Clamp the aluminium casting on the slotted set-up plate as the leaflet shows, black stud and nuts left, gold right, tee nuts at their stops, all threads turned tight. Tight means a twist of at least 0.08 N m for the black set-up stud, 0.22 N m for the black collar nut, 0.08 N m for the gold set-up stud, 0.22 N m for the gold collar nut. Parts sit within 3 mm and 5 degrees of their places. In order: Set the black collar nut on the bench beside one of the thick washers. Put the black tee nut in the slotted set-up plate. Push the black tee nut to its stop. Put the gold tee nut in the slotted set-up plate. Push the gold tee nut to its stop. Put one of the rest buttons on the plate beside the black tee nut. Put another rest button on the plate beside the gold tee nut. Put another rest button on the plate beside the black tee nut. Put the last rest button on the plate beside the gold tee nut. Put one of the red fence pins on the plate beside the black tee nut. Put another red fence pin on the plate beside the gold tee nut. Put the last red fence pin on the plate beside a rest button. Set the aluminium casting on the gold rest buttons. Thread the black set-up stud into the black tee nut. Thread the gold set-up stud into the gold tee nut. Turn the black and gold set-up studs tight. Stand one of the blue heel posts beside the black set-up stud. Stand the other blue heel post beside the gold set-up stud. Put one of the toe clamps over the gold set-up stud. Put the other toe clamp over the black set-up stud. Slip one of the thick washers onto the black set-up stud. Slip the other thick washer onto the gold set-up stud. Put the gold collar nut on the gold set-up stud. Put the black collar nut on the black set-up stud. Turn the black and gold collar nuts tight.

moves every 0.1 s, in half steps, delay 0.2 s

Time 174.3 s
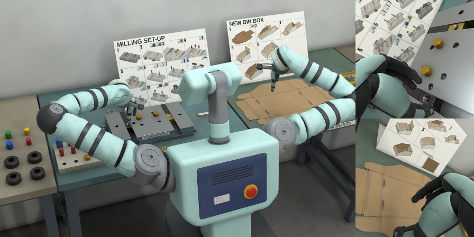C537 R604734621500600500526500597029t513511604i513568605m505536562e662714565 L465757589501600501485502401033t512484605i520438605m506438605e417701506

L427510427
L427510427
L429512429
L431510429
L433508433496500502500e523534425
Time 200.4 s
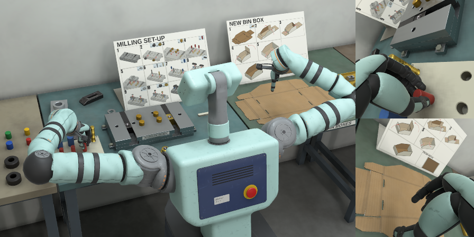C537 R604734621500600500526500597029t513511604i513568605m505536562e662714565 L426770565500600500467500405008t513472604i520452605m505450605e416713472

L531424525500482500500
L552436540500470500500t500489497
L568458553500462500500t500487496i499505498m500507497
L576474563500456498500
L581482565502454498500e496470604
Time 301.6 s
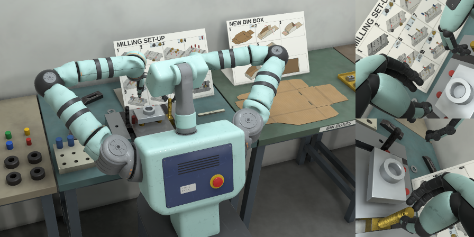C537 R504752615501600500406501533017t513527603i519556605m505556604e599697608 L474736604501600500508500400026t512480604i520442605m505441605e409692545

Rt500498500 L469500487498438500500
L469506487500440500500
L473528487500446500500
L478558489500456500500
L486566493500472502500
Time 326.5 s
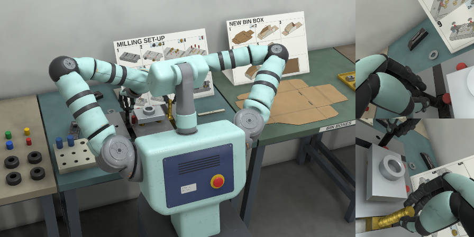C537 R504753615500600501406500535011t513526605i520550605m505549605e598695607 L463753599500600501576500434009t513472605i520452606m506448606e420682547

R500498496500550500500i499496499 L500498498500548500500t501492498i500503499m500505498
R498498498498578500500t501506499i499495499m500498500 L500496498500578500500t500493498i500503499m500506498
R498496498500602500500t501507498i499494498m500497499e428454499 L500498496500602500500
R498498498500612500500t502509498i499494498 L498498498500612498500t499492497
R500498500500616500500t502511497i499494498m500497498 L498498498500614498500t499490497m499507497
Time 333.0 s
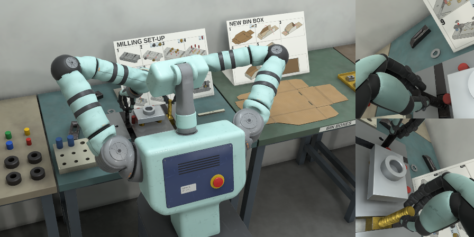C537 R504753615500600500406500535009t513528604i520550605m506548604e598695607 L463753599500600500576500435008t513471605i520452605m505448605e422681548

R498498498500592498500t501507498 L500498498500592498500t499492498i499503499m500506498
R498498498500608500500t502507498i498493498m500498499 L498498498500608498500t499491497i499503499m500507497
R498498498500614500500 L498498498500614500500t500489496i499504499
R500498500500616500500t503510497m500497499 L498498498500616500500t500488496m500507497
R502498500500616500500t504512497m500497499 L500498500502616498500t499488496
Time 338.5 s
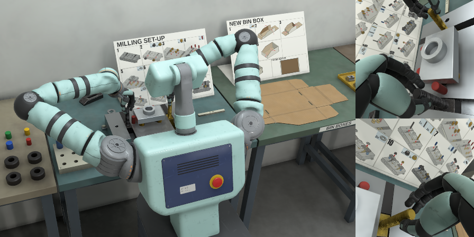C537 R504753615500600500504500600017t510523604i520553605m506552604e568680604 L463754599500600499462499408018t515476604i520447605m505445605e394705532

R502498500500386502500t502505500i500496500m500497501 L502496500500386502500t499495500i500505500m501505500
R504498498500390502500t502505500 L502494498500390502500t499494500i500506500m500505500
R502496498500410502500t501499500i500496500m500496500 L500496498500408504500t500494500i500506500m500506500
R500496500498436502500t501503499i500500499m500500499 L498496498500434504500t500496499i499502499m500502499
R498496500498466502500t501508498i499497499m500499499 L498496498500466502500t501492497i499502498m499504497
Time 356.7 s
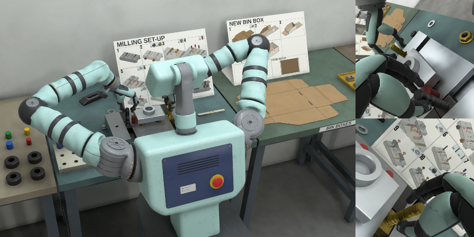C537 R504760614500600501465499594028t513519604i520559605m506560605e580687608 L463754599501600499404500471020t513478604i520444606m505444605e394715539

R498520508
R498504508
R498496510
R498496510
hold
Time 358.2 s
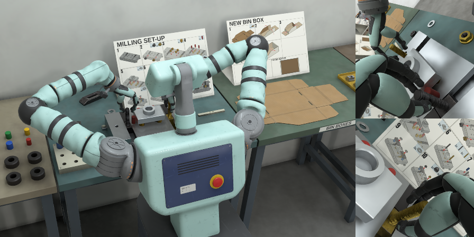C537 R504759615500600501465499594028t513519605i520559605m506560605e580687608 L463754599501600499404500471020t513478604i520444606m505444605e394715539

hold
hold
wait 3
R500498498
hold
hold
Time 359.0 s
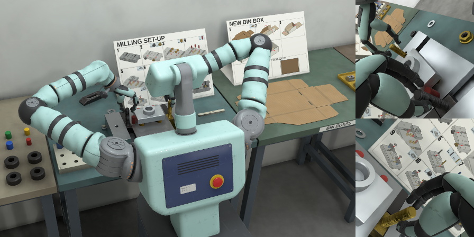C537 R504754615500600500465500594028t513519605i520559605m506560605e582685606 L463754599501600499404500471020t513478604i520444606m505444605e394715539

hold
R500482498 L502498498500476500500i500499500m500499500
R502464498 L502498498500448502500
R512442496500502500500 L500496498500420502500
R526426497500504500500 L502496498500398500500
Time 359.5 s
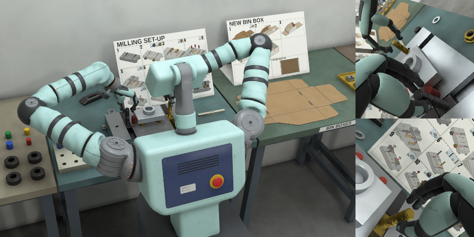C537 R503752615500600500465500594028t513519605i520559605m506560605e582684606 L463754599500600499409500459021t513478604i520444606m505444605e394715537

R548434498500508500500 L504496498502390500500
R572450497500514500500 L504496500500386500500
R588468499500518500500e577518477 L504496502500384500500
R592480498500518500500e579534483 L502496502500386502500
R592486498500518498500e577538479 L500496502500386502500
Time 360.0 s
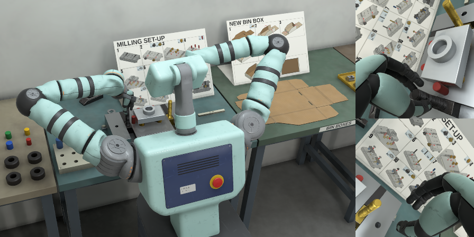C537 R516737614500600500472500596028t513519605i520559605m506560605e595681599 L463754599501600499483499401021t513478604i520443606m505443605e396703534

R586486499500518498500e569538477 L500496500502388502500
R566488497500514498500e551536484 L500496498502408504500
R544492496500508498500 L498494498500434504500t500497500i500504500m500503500
R520496497500504498500 L498496498498464502500t500495500i500507500m500505500
L498496498500488500500m500505500
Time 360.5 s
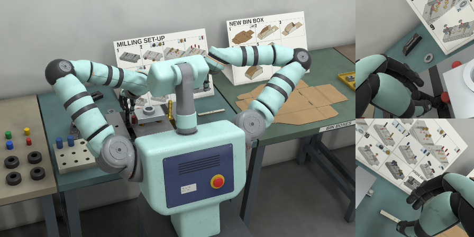C537 R537734615499600500486500599028t513519605i520559605m506560605e615691593 L463754600500600501570500429021t513477604i520443606m505443605e417684547

Lt500496500i500507499m500505500
Lt500496500i500507499m500505500
Lt500501500i500506500m500506500
Li500505500m500500499
Lt500494498i499501499m500503498
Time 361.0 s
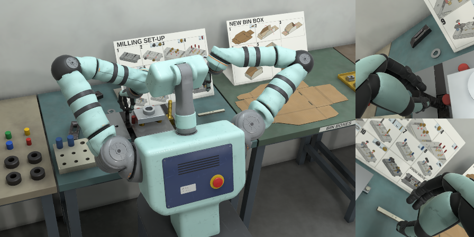C537 R538734615500600500488500599028t513519605i520559605m506560605e617692592 L463754600500600501577500437009t513473605i520454605m505449606e422681548

Lt501484496i499504498m499506497
Lt502479493i498506497m499510496
Lt501485495i499506497m499509496
Lm500510496
Li499504498m500511495
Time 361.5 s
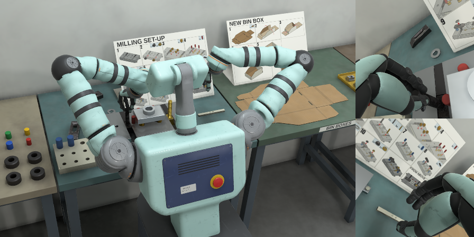C537 R539734615500600500488500599028t513519605i520559605m506560605e617692592 L463754600500600500577500436004t514470604i520457605m505449606e422681549

Li499502499
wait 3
R498496496 L498498496
L496498496
hold
Lt499484494i499503499m499512495
Lt500482493i499504499m499513494
Lt500480492i499505498m499514493
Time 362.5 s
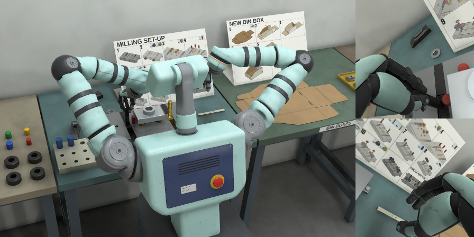C537 R539734615500600500488500599028t513519605i520559605m506560605e616692592 L463754600500600501577500436003t514470604i519458604m505449606e422681548

L496498496500510500500
L496498496500530500500
L496498496500542500500i499503499
L496498496500546500500
L496498496500546500500t497481492
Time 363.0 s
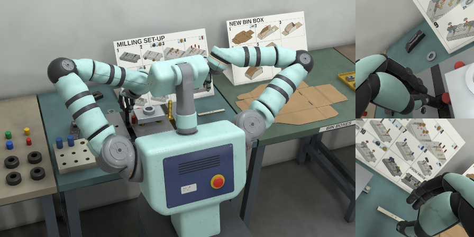C537 R539734615500600500488500599028t513519605i520559605m506560605e616692592 L463754600500600500567500426002t515469604i520459604m503450605e419683547

R498496498 L496498498500546500500
L496498498500546500500
L494498498500548500500
L494498498500548500500t495482492i498504498
L494498498502546500500
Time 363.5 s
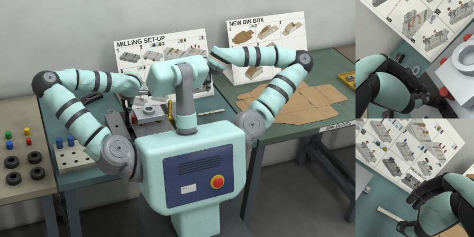C537 R538733614500600500488500599028t513519605i520559605m506560605e616692592 L463754599500600500530500405001t516468604i520458604m503451605e407692542

L494498500502546500500t493482492
L494498500500546500500
L494498500500546500500
L492498500502548500500
L492498502502548500500t492482491
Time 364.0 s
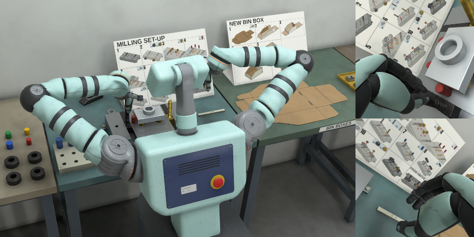C537 R539733614500600500488500599028t513519605i520559605m506560605e616692592 L463754599500600500487500401001t516469604i519458604m503451605e398701536

L492498502500546500500
L492496502500536500500e494512494
Le498502496
L494498504502504500500t491482491m501513493
hold
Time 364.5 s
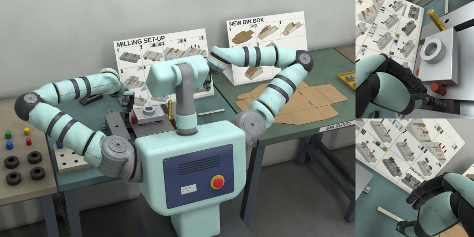C537 R538733614500600500488500599028t513519605i520559605m506560605e616692592 L463754599500600500451500413001t516469604i519458604m503451605e394706532

hold
hold
L498498500500500500500
hold
Lt492482492i500503499
hold
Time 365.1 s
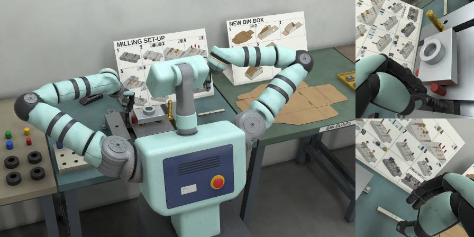C537 R538733614500600500488500599028t513519605i520559605m506560605e616692592 L464754599501600500451500413001t515469604i519458604m503451605e394706532

L500498498
hold
Li500501500m502514493
hold
L500498498t493481492i498505497m501514493
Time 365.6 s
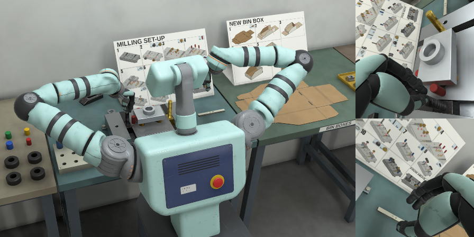C537 R538733615500600500488500599028t513519605i520559605m506560605e616692592 L464754599501600500451500413001t514469604i519460604m502451605e394706532

Lm499513494
hold
Lt497480491i500501499
hold
Lt498488496m498508497
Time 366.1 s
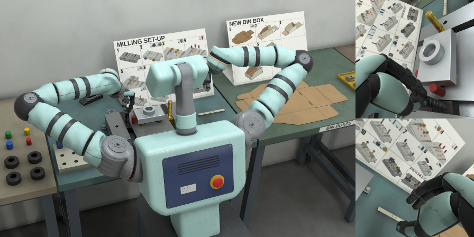C537 R538733614500600500488500599028t513519605i520559605m506560605e616692592 L464754598501600500451500413002t510470604i518462602m508450606e394706532

Lt500498499m499502499
L500498500t500501500i500499500m500499500
Lt500502500
Lt499502500i500497501m501498500
Lt499502500i500497501m500498500
Lt500507500i501487502m500494499
Lt501506500i501483502m498496499
Lt502503500i501481502
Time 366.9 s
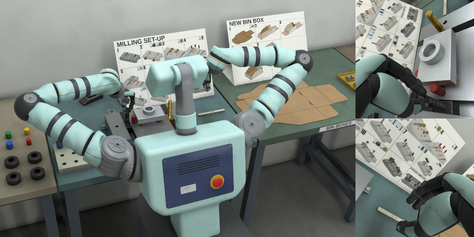C537 R538733614500600500488500599028t513519605i520559605m506560605e616692592 L464754599501600500451500413008t510474604i518460602m508446606e394706532

Lt502500500i501489502m498500500
Li501498501
hold
hold
hold
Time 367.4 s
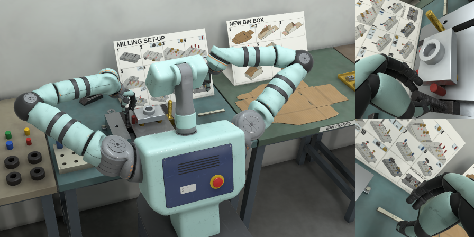C537 R538733615500600500488500599028t513519605i520559605m506560605e616692592 L464754599501600500451500413023t512478604i520441605m506443605e394706532

hold
L502496498
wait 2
L496498502500480500500
L492498504500458500500
L496496502500436502500
L500496500500418502500
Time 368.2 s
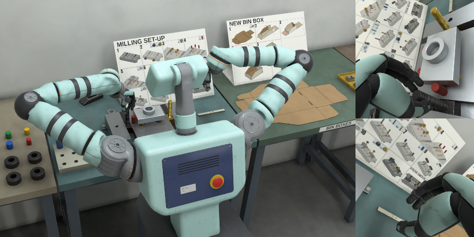C537 R538733615500600500488500599028t513519605i520559605m506560605e616692592 L463754599501600500460500408022t512478604i520443605m505443605e394705532

L502496498500408500500
L502496498500408500500
L502496498500408502500
L502496498500410502500e590432547
L502496498500426502500
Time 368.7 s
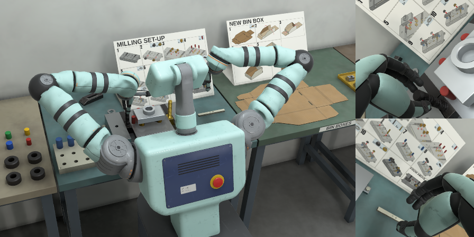C537 R538733615500600500488500599028t513519605i520559605m506560605e616692592 L463754600501600500537499407022t512478604i520443605m505443605e405694541

L500496498500446502500t501498500i500502500m500503500
L498498498500472502500t501496500i500504500m500505500
Lt500496500i500504500m500505500
Lt500496500i500505500m500505500
L500496496500500500500t500496500i500505500m500505500
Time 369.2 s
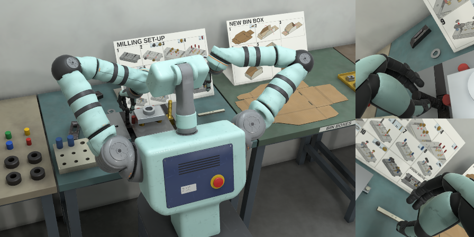C537 R538733615500600500488500599028t513519605i520559605m506560605e616692592 L463754600500600500577500436016t513476604i520446605m505446605e422681548

Lt500501500i500505500m500505500
Li500505500m500501500
Li500505500
Li500505500m500500499
Lt500499500m500502499
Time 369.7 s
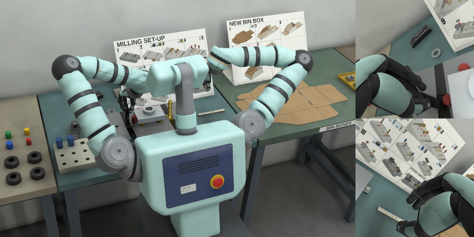C537 R538733615500600500488500599028t513519605i520559605m506560605e616692592 L463754600499600500577501436011t513475605i520453605m506450606e422681549

Lt500492499i499502499m500505498
Lt501487497i498504498m499508497
Lt501484495i498505497m499509496
hold
Lt501485495i499506498m499511496
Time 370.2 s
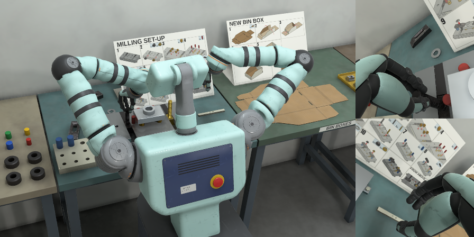C537 R538733615500600500488500599028t513519605i520559605m506560605e616692592 L463754600500600500577500436006t513473604i519456605m505451606e422681549

Lt501486495i499505498
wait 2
Lt500487495i499502499
L498498496500510498500
L498498496500528498500
L498498496500542500500t499486495m500512494
L498498496500546500500t499484494i499504498m500513493
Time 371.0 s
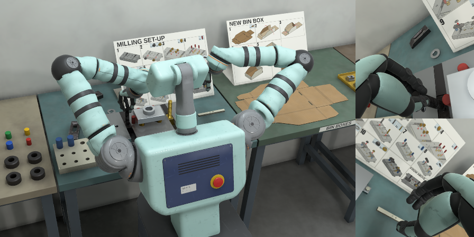C537 R538733615500600500488500599028t513519605i520559605m506560605e616692592 L463754600500600500575500434003t514471604i519459604m504451606e421682548

L498498496500546500500t498482493i499505498
L498498496502546500500i499506497m501513493
L498496496502546500500t495482493
L498496498500546500500m500512494
L498498496500548498500
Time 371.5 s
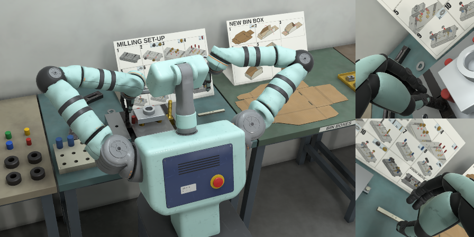C537 R538733615500600500488500599028t513519605i520559605m506560605e616692592 L463754600500600500542500409002t517470604i519458604m504453605e409690543

L496498496500548498500t498481492i498507498m497511495
L494498496500546500500
L494498498500546500500
L494498498500546500500
L494498498500546500500t496483493i499509496m499511495
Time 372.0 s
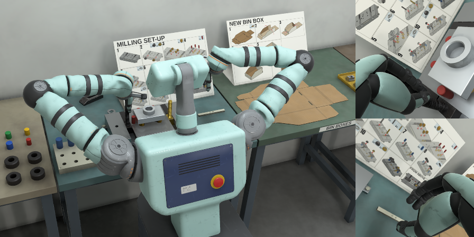C537 R539733615500600500488500599028t513519605i520559605m506560605e616692592 L463754600500600500500500400000t519468603i518459604m505454605e399699537

L494498496500546498500
L494496498500546498500
L494496498500536500500m500510495
L494498498502518500500t494484493
hold
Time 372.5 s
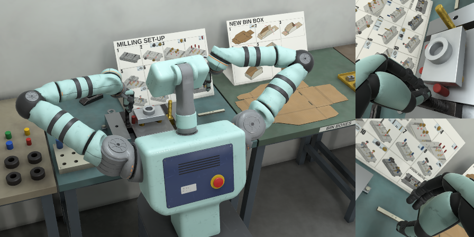C537 R538733615500600500488500599028t513519605i520559605m506560605e616692592 L463754600500600500457500410000t522466603i521458605m504456605e395706533

hold
L498498496m499510495
hold
hold
L496498498500500500500
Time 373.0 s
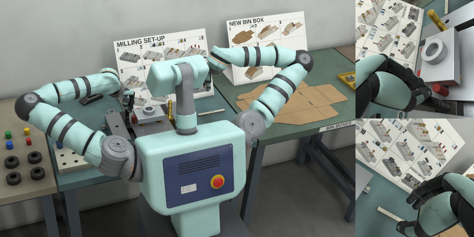C537 R538733615500600500488500599028t513519605i520559605m506560605e616692592 L463754600500600501450501413000t523465602i522458605m505457605e394707532

Lt496485494
Lt495489496i497507497m500505496
Lt494501500i498496500m501496499
Lt492512501i498487500m501488500
Lt492514502i499487501m500486501
Lt490516502i500489500m500489501
L498498498t489512501m500495500
Lt490506500i500498500m500499500
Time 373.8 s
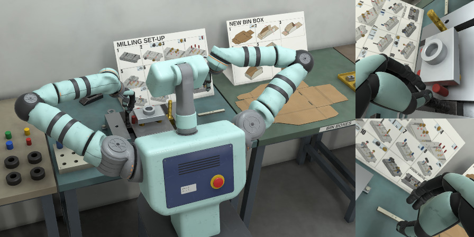C537 R538733614500600500488500599028t513519605i520559605m506560605e616692592 L463754600500600501450501413011t521472603i520448605m506448605e394707532

Lt497499500
Lt502496500
hold
hold
L498498498498480500500
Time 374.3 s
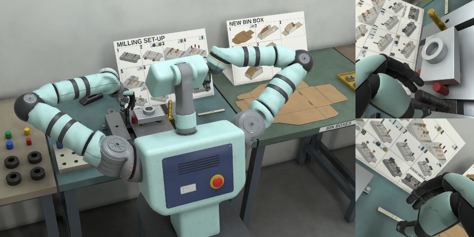C537 R538733614500600500488500599028t513519605i520559605m506560605e616692592 L463754600500600501450501413025t510481604i520443606m505443605e394707532

L498498498498458500500
L500496498500436500500
L502496498500418500500
L502496498500408500500
L502496498500406500500
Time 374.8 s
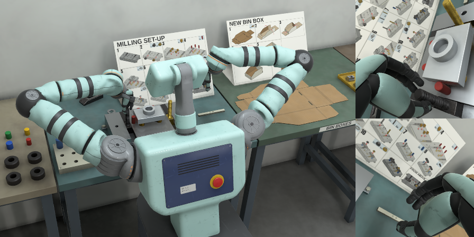C537 R538733614500600500488500599028t513519605i520559605m506560605e616692592 L463754600500600500477500403023t512479604i520443606m505443605e396703534

L502496498500408500500
L502496498500410502500
L502498498500426502500
L500496498500446502500t500497500i500504500m500503500
L498496496500470500500t500495500i500507500m500505500
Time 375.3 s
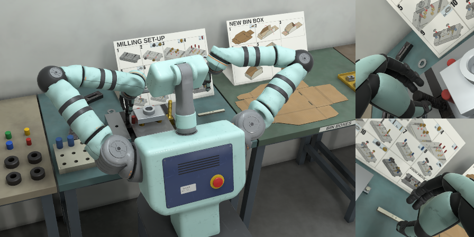C537 R538733615500600500488500599028t513519605i520559605m506560605e616692592 L463754600501600500559500419023t513479604i520443606m505443605e413687546

Lm500505500
Lt500496500i500507499m500505500
L500498498i500507499m500505500
Lt500501500i500506500m500505500
Li500505500m500501500
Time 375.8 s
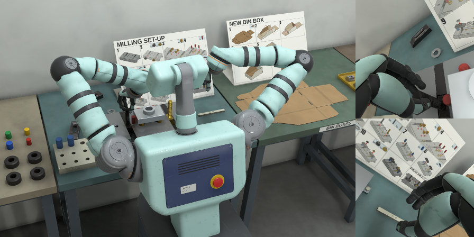C537 R538733615500600500488500599028t513519605i520559605m506560605e616692592 L463754600500600500577500437012t513475605i520450606m505448605e421682549

Lt500497499i499502500m500501499
Lt501489497i499503498m500505497
Lt502482494i498505497m499509496
Lt501484495m499508497
hold
Lm500508496
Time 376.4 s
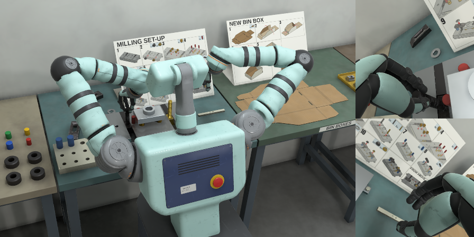C537 R538733615500600500488500599028t513519605i520559605m506560605e616692592 L463754600500600500577500437005t513472604i520457604m505451605e421682549

hold
Lm500509496
L500496498500504500500
L500498498500520500500
L498498496500536500500
L498496496500544500500
L498496498500546500500t499486495
L498498498502546500500t498484494i499504498m499509495
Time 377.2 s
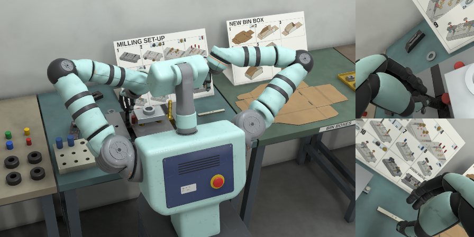C537 R538733615500600500488500599028t513519605i520559605m506560605e616692592 L463754600500600500567500426004t514472604i519457604m505451605e417685548

L500498496502546500500t497482493i499505498m499510495
L498498496500546498500t497481492i498506497
L498498498500546498500t496482493
L498496498500546500500t495483493m501510495
L496496498500546500500
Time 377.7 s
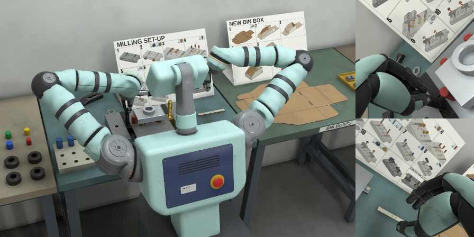C537 R538733615500600500488500599028t513519605i520559605m506560605e616692592 L463754600500600500530500405002t517470604i520457604m504452605e405694542

L496498498500546500500
L496498498500546500500t492483493
L494496500500546498500
L494496500500546498500t498482493i499507498
L492498500500546500500
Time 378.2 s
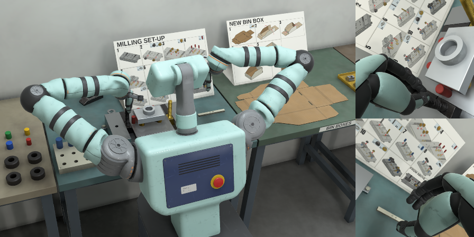C537 R539733615500600500488500599028t513519605i520559605m506560605e616692592 L464754599500600500487500401001t518469603i518458603m506453604e397702536

L492498500500544500500i499507497m498509496
L494496500502528498500t496483493i499508497m498509496
Lm499509496
Lm500509496
Lt495484493i497509496
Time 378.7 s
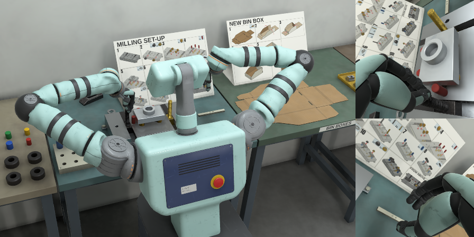C537 R539733615500600500488500599028t513519605i520559605m506560605e616692592 L464754599500600500451501413000t521466603i520458604m505454604e394708532

Lt494483493m499510496
hold
L498498498500500500500i496509496m498510495
Lt494482492i496510496
hold
Lm500510495
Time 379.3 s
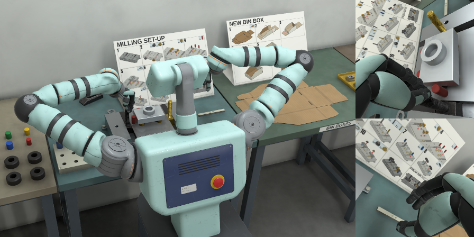C537 R538733615500600500488500599028t513519605i520559605m506560605e616692592 L464754600501600501450501413000t521465603i519458605m505455605e394708532

Lt497484492
Lt496488495i499507497m500506497
Lt494500499i501494501m500497499
Lt492512501i501487500m500489500
Lt492514501i501487500m501488500
Lt490516502
Lt490512501m500496501
Lt494506500
